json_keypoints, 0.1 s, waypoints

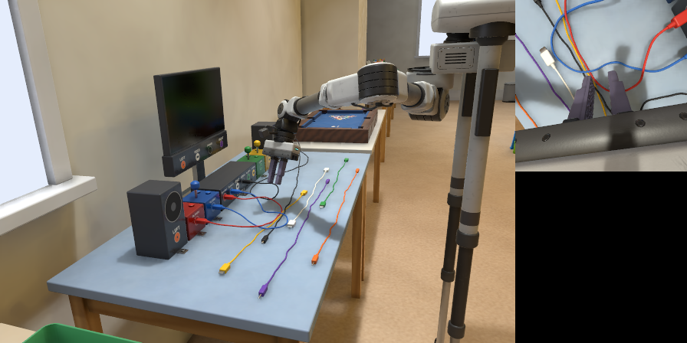R 681 205 105, 14 39 -91, 94 -34 0, 20. Base. Camera 301 1341 500, 34 -89 -29, -94 -34 -6
{"arm": {"points": [663.4, 157.6, 213.5, 661.8, 211.5, 104.5, 699.3, 198.1, 104.6]}, "base": [0.0, 0.0, 0.000]}

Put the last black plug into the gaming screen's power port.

{"arm": {"points": [655.4, 233.3, 207.4, 647.0, 286.9, 98.6, 685.5, 279.0, 98.8]}, "base": [0.3, 0.8, 0.000]}
